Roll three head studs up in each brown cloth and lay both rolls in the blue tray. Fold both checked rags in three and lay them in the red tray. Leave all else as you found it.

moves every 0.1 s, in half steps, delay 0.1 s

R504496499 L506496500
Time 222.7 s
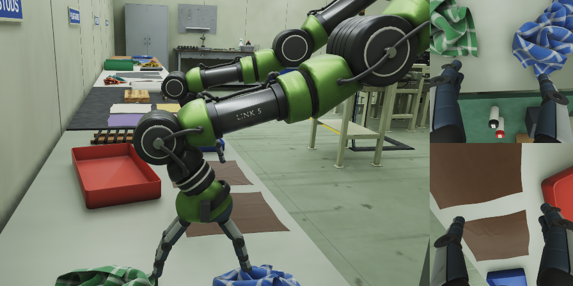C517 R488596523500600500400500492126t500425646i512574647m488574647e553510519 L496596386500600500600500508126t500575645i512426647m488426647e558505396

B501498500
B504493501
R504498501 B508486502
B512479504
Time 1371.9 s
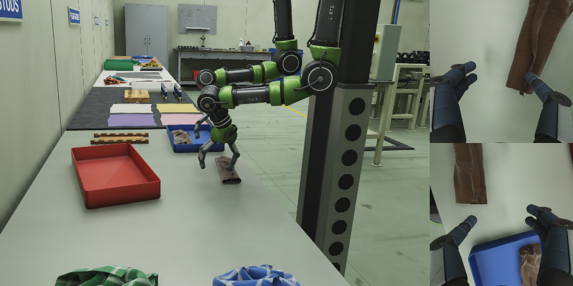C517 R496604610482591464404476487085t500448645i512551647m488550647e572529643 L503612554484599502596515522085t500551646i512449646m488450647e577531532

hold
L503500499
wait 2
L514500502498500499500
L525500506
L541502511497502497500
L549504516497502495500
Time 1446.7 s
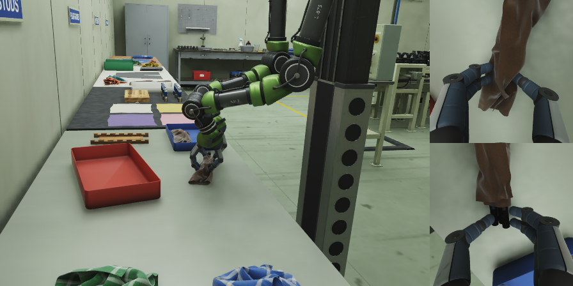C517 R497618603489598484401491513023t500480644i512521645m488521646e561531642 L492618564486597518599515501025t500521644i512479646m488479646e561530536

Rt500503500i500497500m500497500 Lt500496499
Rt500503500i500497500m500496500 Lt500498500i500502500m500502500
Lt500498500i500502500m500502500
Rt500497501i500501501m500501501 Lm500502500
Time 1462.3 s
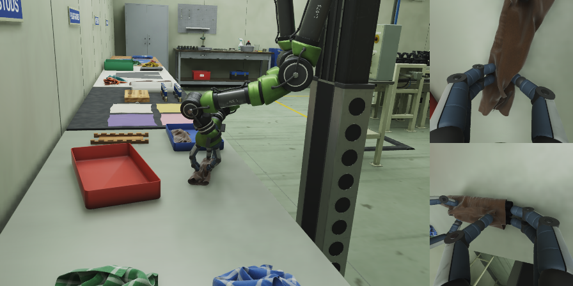C517 R496618597491587451516549585030t500476645i512524647m488523647e575529640 L491618564485597518599515501021t500520646i512482646m488482647e560529536

Ri500498499
hold
R501498496i500497499m500499500
hold
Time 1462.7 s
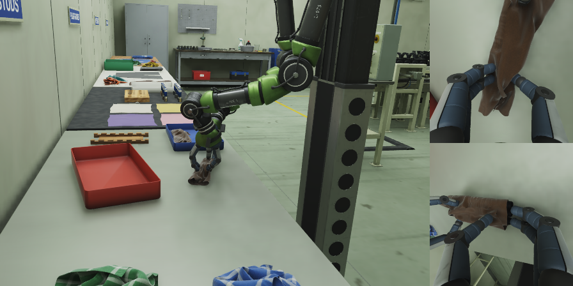C517 R496618596491587451516549585030t500476645i512524647m488523646e575529640 L491618564485597518599515501021t500520646i512482646m488482647e560529536

hold
hold
Ri500496500
R501500496
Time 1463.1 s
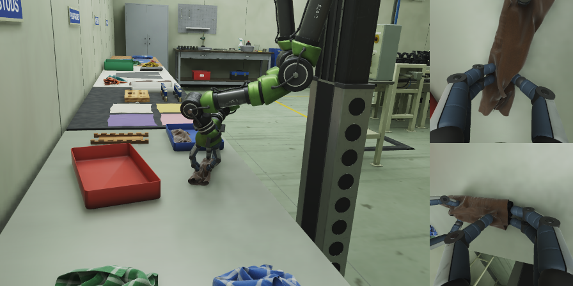C517 R496618596491587451516549585030t500476645i512524647m488523646e575529640 L491618564485597518599515501021t500520646i512482646m488482647e560529536

R500500494m500499500
R499500489i500496499
R499498489
R500498487
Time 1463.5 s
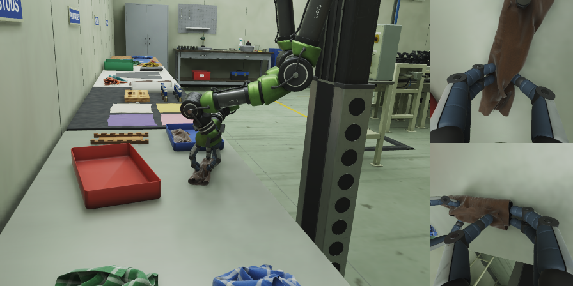C517 R496618595491587451516549585029t500476645i512523647m488523647e574529641 L491618564485597518599515501021t500520646i512482646m488482647e560529536

R499498489
R498500487
R498500487
R498500487
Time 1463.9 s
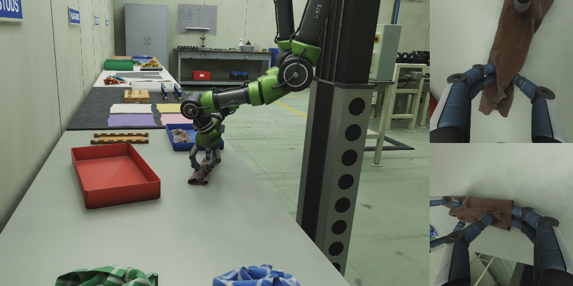C517 R496618593491587451516549585029t500476645i512523647m488523647e574529641 L491618564485597518599515501021t500520646i512482646m488482647e560529536

R499498489
R499498489
R500498487
R500498487
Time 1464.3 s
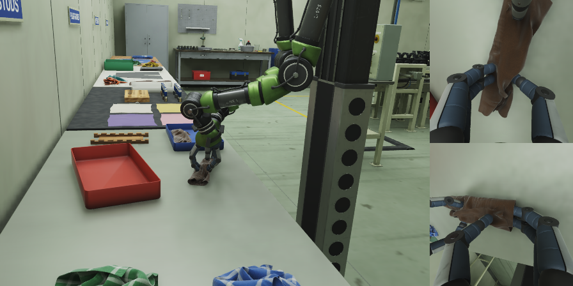C517 R495618592491587451516549585029t500476645i512523647m488523647e573529642 L491618564485597518599515501021t500520646i512482646m488482647e560529536

R499500489
R501500492
Ri500496499
R501498496
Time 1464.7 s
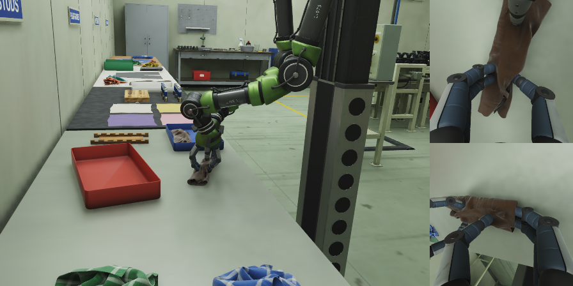C517 R495618590491587451516549585029t500476645i512523647m488523647e573529642 L491618564485597518599515501021t500520646i512482646m488482647e560529536

hold
hold
hold
R501500496
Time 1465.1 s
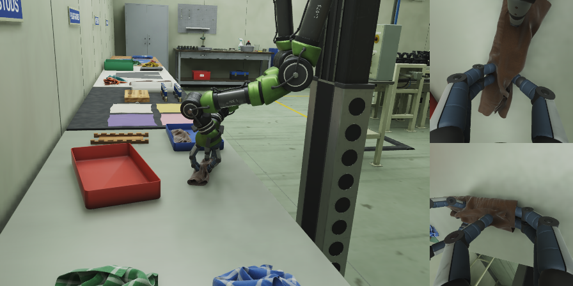C517 R495618590491587451516549585029t500476645i512523647m488523647e573529642 L491618564485597518599515501021t500520646i512482646m488482647e560529536

R500500494
hold
hold
R503498503
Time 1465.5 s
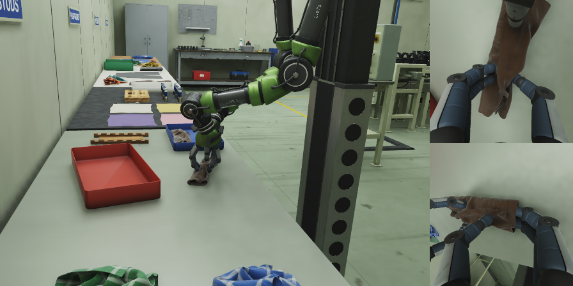C517 R495618590491587451516549585029t500476645i512523647m488523647e573529642 L491618564485597518599515501021t500520646i512482646m488482647e560529536

R504498512
R508500521
R508500526i500499500
R509500530i500502500m500501500
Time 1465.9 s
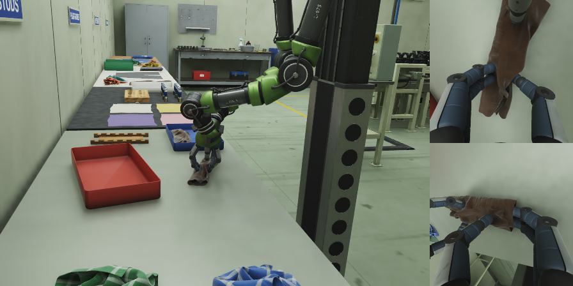C517 R495618591491587451516550585027t500476645i512520646m488522647e573529642 L491618564486597518599515501021t500520646i512482646m488482647e560529536

R509498530i500503501
R507490530506494500500 L502496501
R504480525513486500500 L502492501
R504466520520478498500 L504486501
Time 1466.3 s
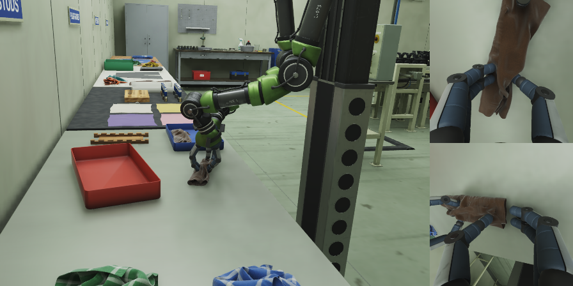C517 R496618596491587452515549586029t500476645i512522647m488523647e575529640 L491617564486597518599515501021t500520646i512482646m488482647e560529536

R503458516523474499500 L504480501
R504460512525470502500 L504476501
R506468508523466508500 L504474499
R504476506522464511500 L504476495501502504500t500501500i500498501m500498500
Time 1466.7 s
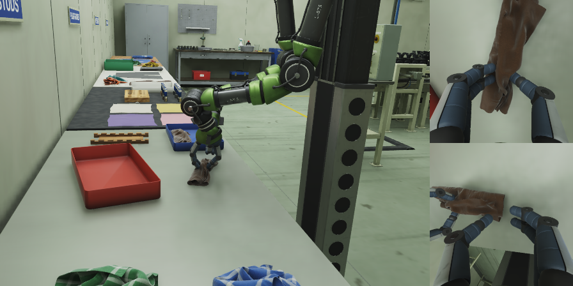C517 R497612599497592462502538592029t500476645i512523647m488523647e576529641 L491615564486597518599515501020t500520646i512482646m488482647e561530536

R505480504519464513500 L504476489501504509500
R503486503513472511500
Lt500501500i500499500
hold
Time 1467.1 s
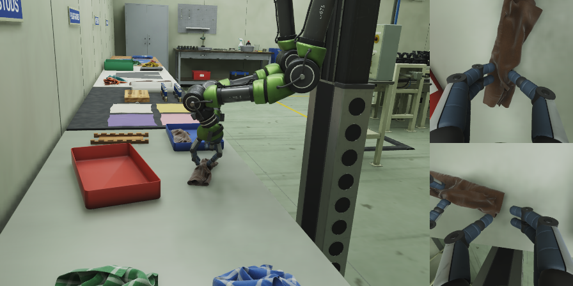C517 R497609600497596471484529594029t500476645i512523647m488523647e575529642 L491612563483597518598518499023t500521646i512480647m488481647e565530535

R500498500 L503498499
hold
hold
R503498499503494503500 L503496499t500505500i500495500m500494500
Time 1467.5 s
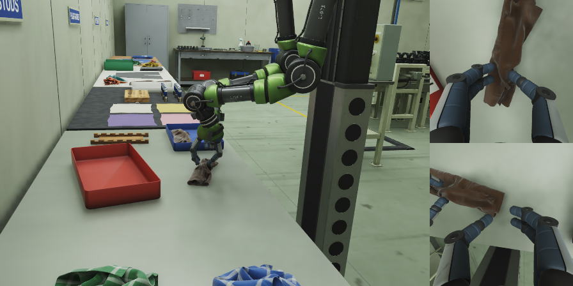C517 R497609600497596471481528594029t500476645i512523647m488523647e575529642 L491611563482597519598518499024t500521646i512480647m488480647e565530535

R504494499505488504500 L503492497t500508500i500492500m500492500
R504492499510480508500 L504488493
R504490499513472511500 L506484489m500496500
R503490499517468512500 L505484485501502503500
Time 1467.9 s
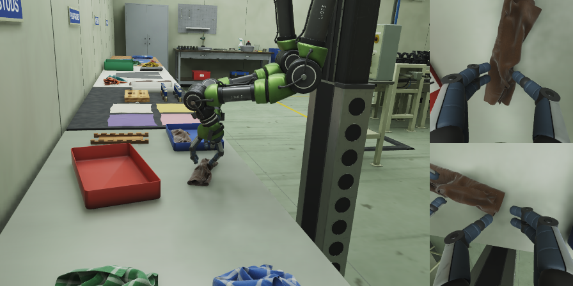C517 R497608600497596474475524594029t500476645i512523647m488523647e575529643 L492610562482597519598518499038t500528646i512473647m488473647e566530534

R503488497516466514500 L504484480501504504500
R503488497517464512500 L502486475503508509500
R503490497517464512500 L500486468504512512500
R503492499519464513500 L500486462506514515500
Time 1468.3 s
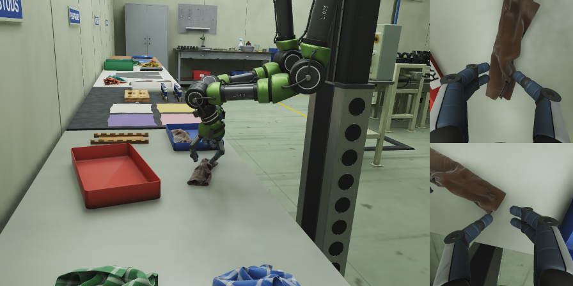C517 R497607600494598482456514589029t500476645i512523647m488523647e573529644 L492608559480596520598521497040t500529646i512472647m488472647e568531534

R503492499518464514500 L500486456506516515500
R504494499518464514500 L497488451505516516500
R503496497516464514500 L498490449505516516500
R503498497513462513500 L497490446505516516500
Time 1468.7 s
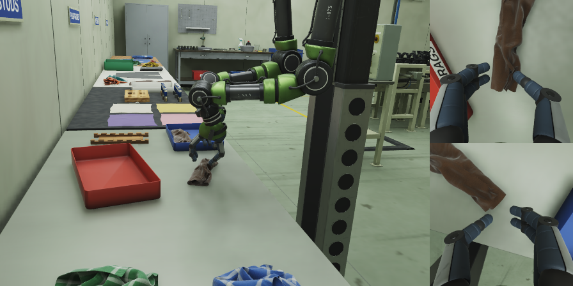C517 R497606600489599490439501579029t500476645i512523647m488523647e572529646 L491606552474593525595529490040t500529646i512472647m488472647e573531532

R501498496508462513500 L497492446505516516500
R502498494504460512500 L497494446505516516500
R503498492502460513500 L496496448505518516500
R502498488502460513500 L496498448508520515500
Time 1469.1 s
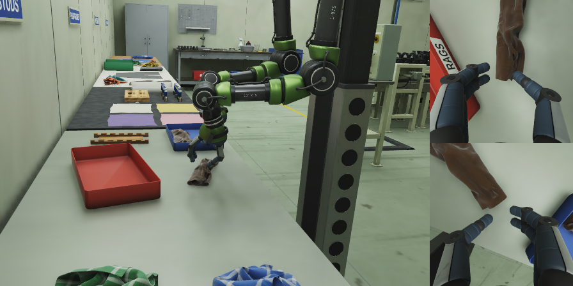C517 R497606599484598492424493565029t500476645i512523647m488523647e571529646 L490605544469590531591538483040t500529646i512472647m488472647e576531532

R501500485502460513500 L495500450508522513500
R499500483503460511500 L495500450509522511500
R500500481503460511500 L497502451510524509500
R499500479503460511500 L497502451511524510500
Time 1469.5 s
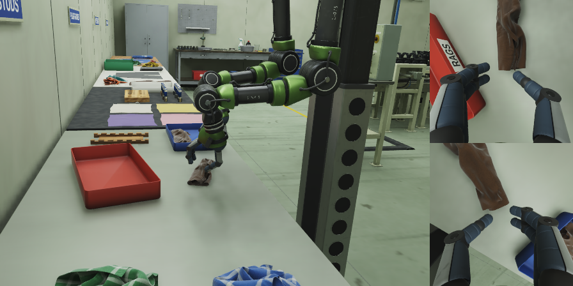C517 R497606597480597489413487547029t500476645i512523647m488523647e569530647 L489605536467586539586545474040t500529646i512472647m488472647e577531532

R499500479502460513500 L495504450511524510500
R497502476502460513500 L495504452511524512500
R497502476502462513500 L497504453511524512500
R499502479503466511500 L497504459510520509500
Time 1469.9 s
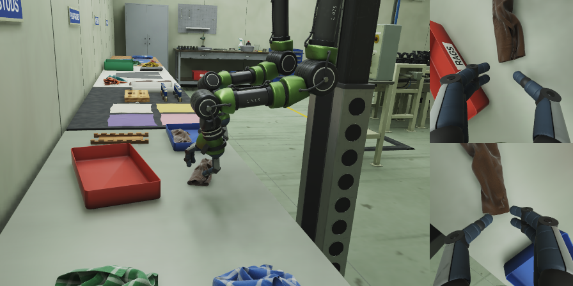C517 R496606593476596485406480527029t500476645i512523647m488523647e567530647 L488605529468581549579552467040t500529646i512472647m488472647e574531531

R499500483501472509500 L499504466506516506500
L499502479
L501502490501506503500
hold
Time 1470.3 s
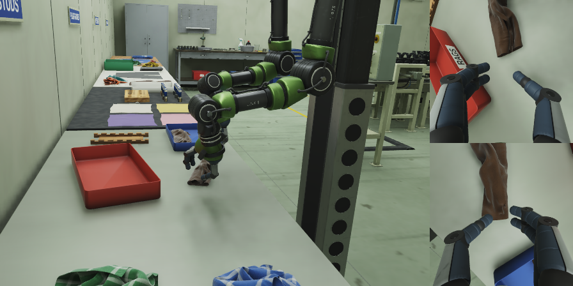C517 R496606590474595483404476514029t500476645i512523647m488523647e565530647 L488606524469578554574556462040t500529646i512472647m488472647e571531529

hold
hold
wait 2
Rt500495501i500505500m500504500
Rt500487501i500513500m500512500
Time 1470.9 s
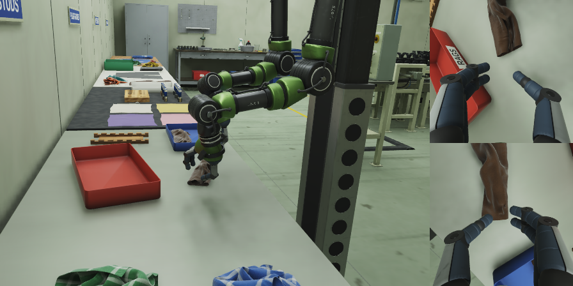C517 R496606590474595482404476513031t500475645i512524647m488524647e565530647 L488606524469578555573556462040t500529646i512472647m488472647e570531529

Rt500479500i500521500m500520500 L502498501
Rt500475500i500525500m500525500
Rm500519500
Ri500511499
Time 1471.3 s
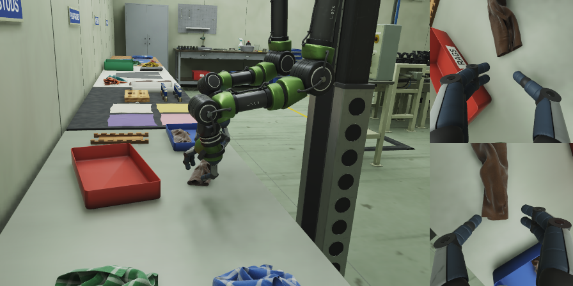C517 R496606590474595482404476513076t500453646i512546647m488546647e565530647 L488606524469578555573556462040t500529646i512472647m488472647e570531529

hold
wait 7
R501500498
R501502496503500497500
R503506492506502496500
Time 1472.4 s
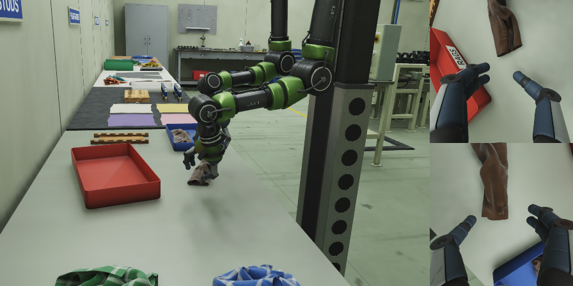C517 R496606590474595482404476513089t500447646i512553646m488552647e565530647 L488606524469578555573556462040t500529646i512472647m488472647e570531529

R504512489509504490500
R503516484511504487500
R503520484511504485500
R502520486512504483500
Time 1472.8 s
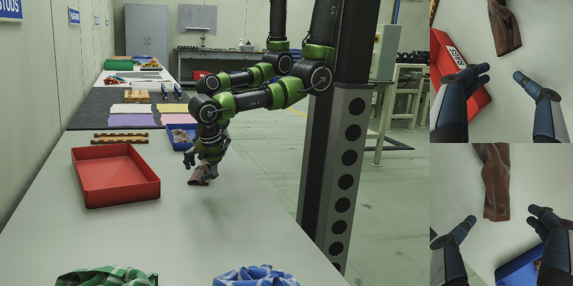C517 R496608589477596487403479514089t500447646i512553646m488552647e562531645 L488606524469578555573556462040t500529646i512472647m488472647e570531529

R502524488511504485500
R501524490511504485500
R501528492509504486500
R503526492509504486500
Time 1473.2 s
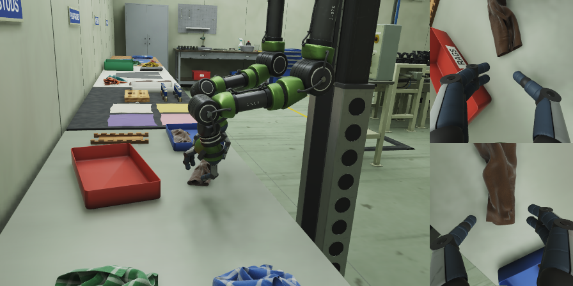C517 R496612586486599494402487515089t500447646i512553646m488552647e554531640 L488606524469578555573556462040t500529646i512472647m488472647e570531529

R502526494508504488500
R501524496508504488500
R501522498506502489500
R500520500
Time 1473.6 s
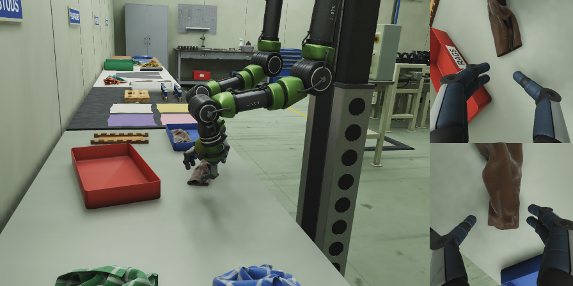C517 R497617585493600499402493516089t500447646i512553646m488552647e549531636 L488606524469578555573556462040t500529646i512472647m488472647e570531529

R500518500502500494500
R502516501502500494500
R502512501
R500508500501500496500
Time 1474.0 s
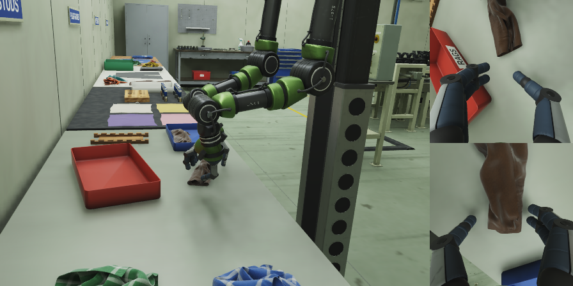C517 R497620585497600500401497517089t500447646i512553646m488552647e546531634 L488606524469578555573556462040t500529646i512472647m488472647e570531529

R501506503
hold
hold
hold
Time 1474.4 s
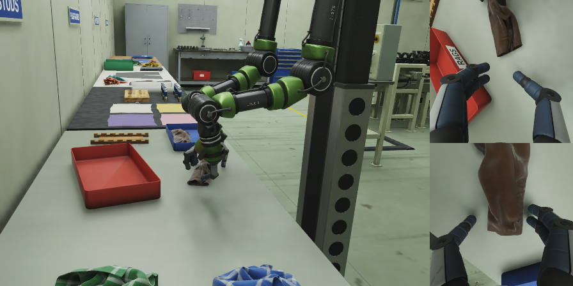C517 R496621585498600501401498516089t500447646i512553646m488552647e545531634 L488606524469578555573556462040t500529646i512472647m488472647e570531529

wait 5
R501498503t500507500i500491500m500493500
R499498502t500511500i500488500m500489500
Rt500511500i500488500m500489500
R497500501t500511500i500488500m500489500
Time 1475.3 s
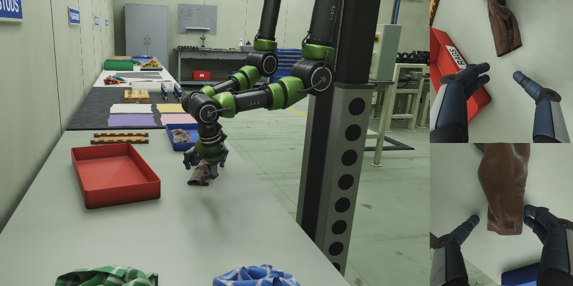C517 R496620586498600501401498517070t500456646i512543646m488543647e545531634 L488606524469578555573556462040t500529646i512472647m488472647e570531529

Rt500511500i500488500m500488500
R497500501t500512500i500488500m500488500
Rt500503499i500497500m500498499
R497498501t500504499i500496499m500497499
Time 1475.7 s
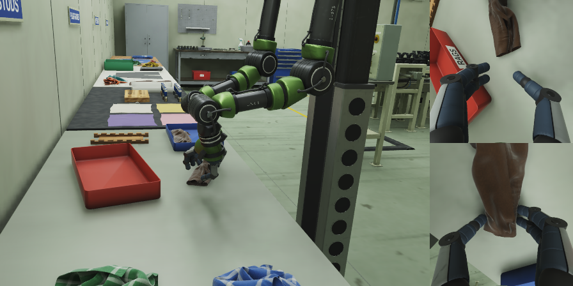C517 R496621586498600501401498517047t500468646i512533647m488532647e545531634 L488606524469578555573556462040t500529646i512472647m488472647e570531529

Rt500504499i500496499m500497499
R497498501
hold
R497498501t500502500i500497500m500498500
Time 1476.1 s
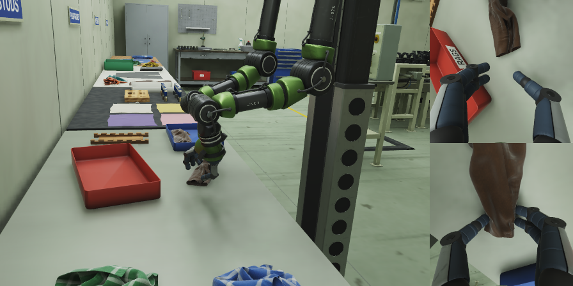C517 R495621586498600501401498517043t500471645i512531646m488530646e545531633 L488606524469578555573556462040t500529646i512472647m488472647e570531529

hold
R497500501i500497500
Ri500497500m500498500
R499500502
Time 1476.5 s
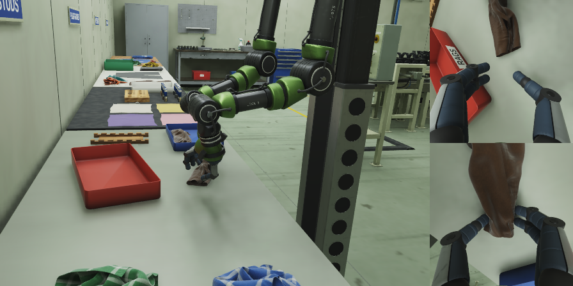C517 R495620586498600501401498517042t500470645i512530646m488529646e544531633 L488606524469578555573556462040t500529646i512472647m488472647e570531529

hold
Rt500503500
hold
hold
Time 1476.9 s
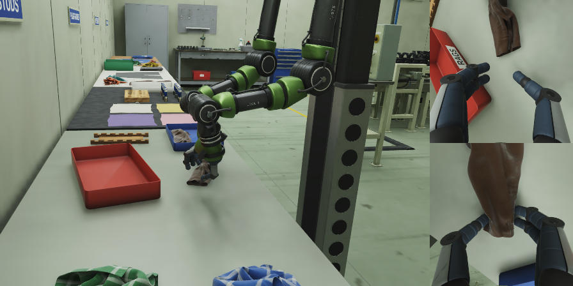C517 R495620586498600501401498517042t500470646i512530647m488529646e544531633 L488606524469578555573556462040t500529646i512472647m488472647e570531529

Ri500497500m500498500
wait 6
R497500501500496500500
R493500502500494500500
R486500504498488499500
R482498504498484499500m500499500
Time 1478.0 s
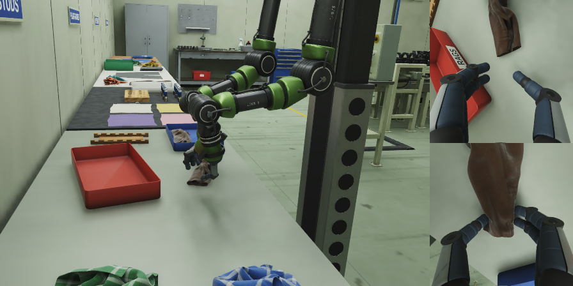C517 R494620586498600501401498515042t500470646i512530647m488529646e544530633 L488606524469578555573556462040t500529646i512472647m488472647e570531529

R478498503498482499500t500502500
R476498503500480500500
R476500503499480502500i500498500
R477500501499480502500
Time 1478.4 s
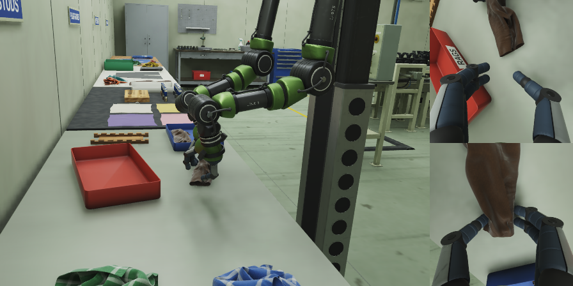C517 R490620586499600500400499505042t500470646i512529647m488529647e540530631 L488606524469578555573556462040t500529646i512472647m488472647e570531529

R477500501499480502500
R477498501500480500500
R477498501500480500500
R475498500500480500500
